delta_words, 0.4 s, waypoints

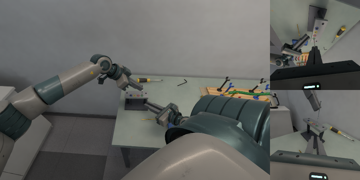R 76 614 422, -64 38 67, 73 0 69, 13. L 27 499 455, 63 75 19, -29 0 96, 2. Camera 1485, 0 75 66, 100 0 0

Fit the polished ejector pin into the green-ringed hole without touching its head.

R left 13 away 14 tipaway 0 L down 33 tipaway 0 close 2
